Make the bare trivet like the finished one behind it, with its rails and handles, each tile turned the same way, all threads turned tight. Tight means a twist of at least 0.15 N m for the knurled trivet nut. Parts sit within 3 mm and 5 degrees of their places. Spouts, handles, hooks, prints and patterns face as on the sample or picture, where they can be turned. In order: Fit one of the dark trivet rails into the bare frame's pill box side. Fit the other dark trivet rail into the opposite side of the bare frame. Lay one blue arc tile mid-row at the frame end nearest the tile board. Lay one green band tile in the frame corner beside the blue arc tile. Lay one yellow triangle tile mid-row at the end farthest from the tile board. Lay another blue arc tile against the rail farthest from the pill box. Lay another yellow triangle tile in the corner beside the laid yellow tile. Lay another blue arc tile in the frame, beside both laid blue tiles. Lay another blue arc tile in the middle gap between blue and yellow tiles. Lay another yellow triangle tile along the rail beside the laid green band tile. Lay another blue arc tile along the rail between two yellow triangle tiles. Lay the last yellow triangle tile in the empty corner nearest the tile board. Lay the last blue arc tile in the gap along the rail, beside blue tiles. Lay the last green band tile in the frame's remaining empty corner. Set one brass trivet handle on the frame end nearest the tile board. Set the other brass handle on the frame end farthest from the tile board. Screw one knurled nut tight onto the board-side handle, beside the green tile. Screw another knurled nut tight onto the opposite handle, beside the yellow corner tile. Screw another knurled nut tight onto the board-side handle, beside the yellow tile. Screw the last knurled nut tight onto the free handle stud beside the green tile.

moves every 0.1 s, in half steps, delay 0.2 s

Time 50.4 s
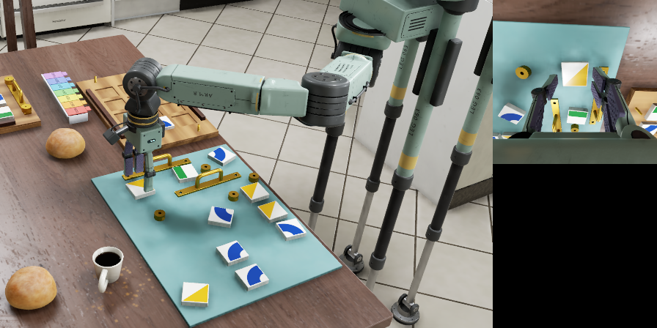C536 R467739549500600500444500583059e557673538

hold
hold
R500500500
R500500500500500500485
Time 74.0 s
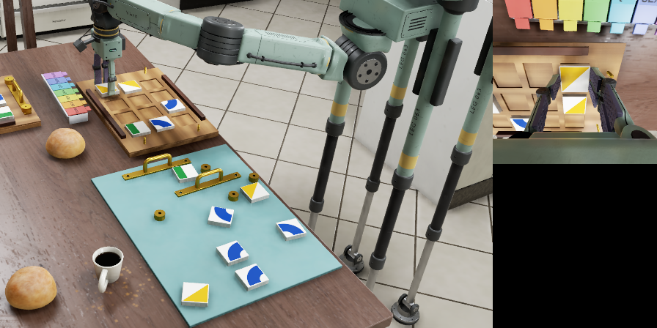C536 R432740648500600500447500585049e504673594

R500506500
hold
hold
R500502500500500500510
R500502500500500500504
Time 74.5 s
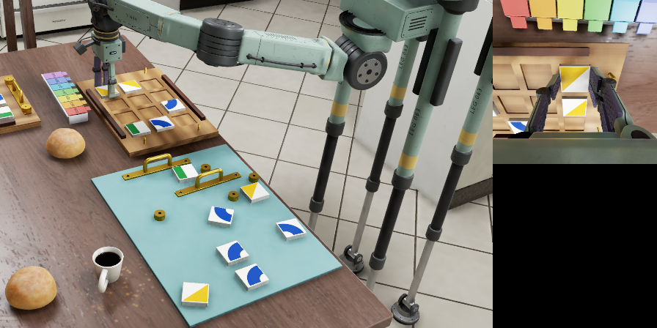C536 R432741648500600500447500585049e504674594

hold
hold
R500494500
R500484500
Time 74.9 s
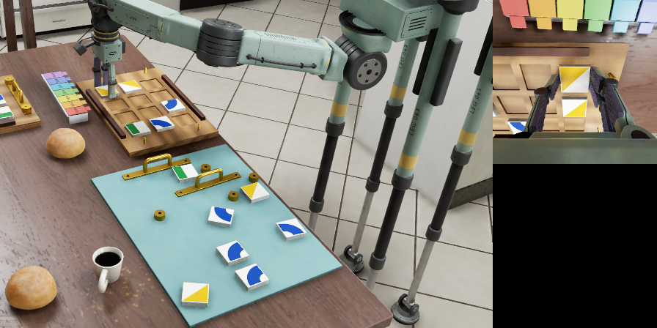C536 R432741648500600500447500585053e504674594

R506474492
R518468473500502500500
R534468449500506500500
R547476427500510500500
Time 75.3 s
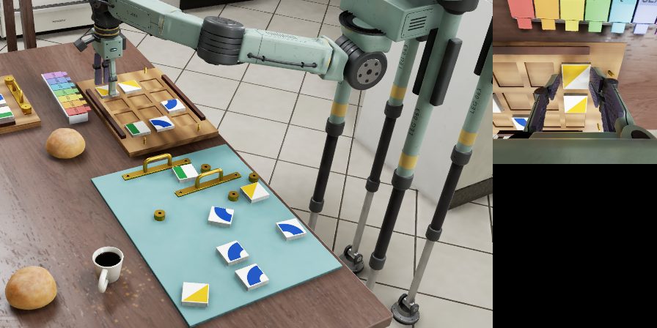C536 R434737646500600500448500585053e506671591

R558480411500514500507
R562486407501516498500
R562488407499516497500
R563492405499518497500
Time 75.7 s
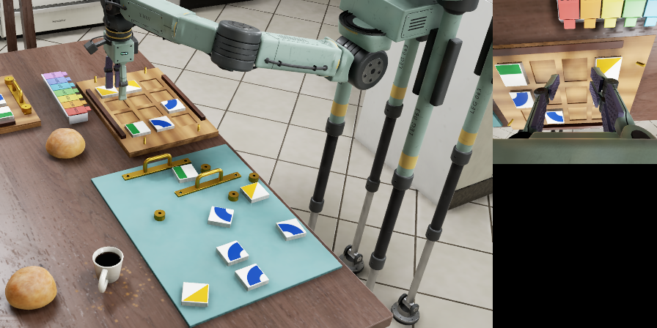C536 R447732627499600500457500590061e516666573

R563494405501518498500
R563494405501516498500
R563496405499516497500
R564498403498518499500e581504434
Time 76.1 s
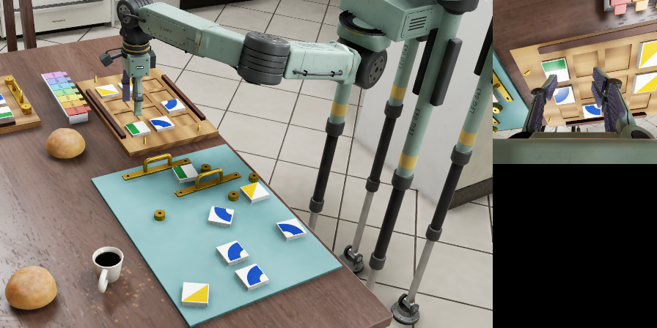C536 R460731608500600500468500595060e531664557

R564500403500518500500
R563500405501516498500
R563500405499516497500
R562500407499516497500
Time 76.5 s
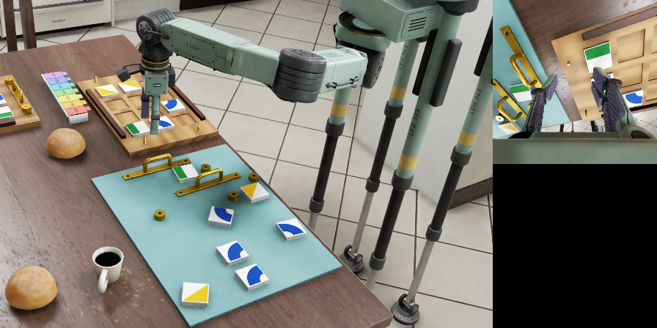C536 R473730589500600500480500598060e549664544

R561500408500516500500
R563500405500516500500
R563500405501516498500
R562500407499516497500
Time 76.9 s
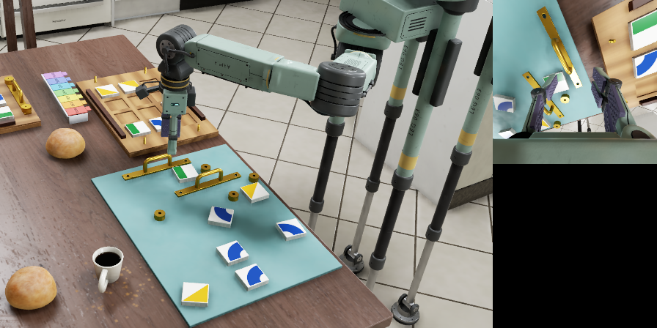C536 R485730572499600500490500600060e568665536

R562502407498516499500
R562502407498516499500
R563504405501516498500
R562508407501516498500
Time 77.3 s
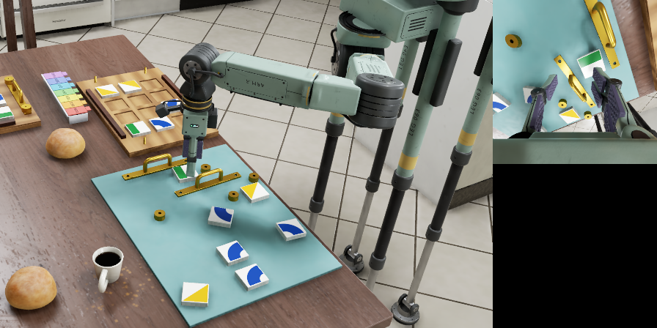C536 R500731551500600500503500600060e586668533

R559514414498514499500
R549518427498510499500
R535522445500506500500
R523526464500504500500
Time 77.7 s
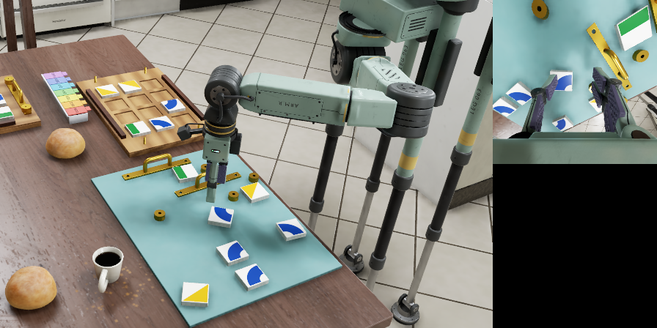C536 R511733534500600500512500599060e600671533

R511522483
R505514493
hold
hold
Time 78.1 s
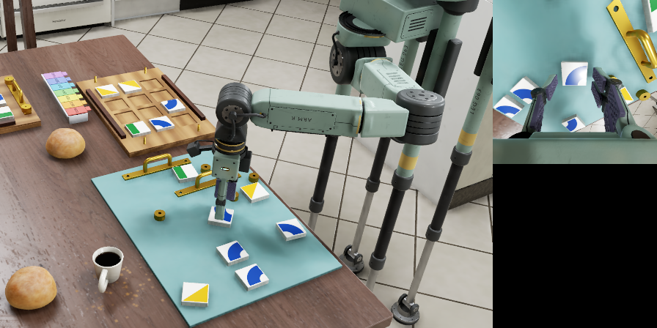C536 R513737531500600500513500599060e604673533

hold
R497512501
R497522501
R499528502
R500520500
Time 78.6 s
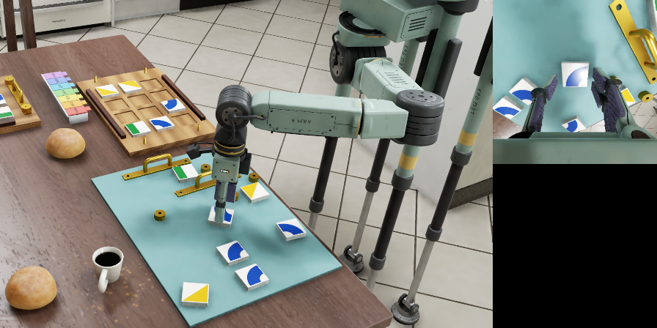C536 R513740531500600500513500599060e603675533

R500512500
hold
hold
R500500500500500500484
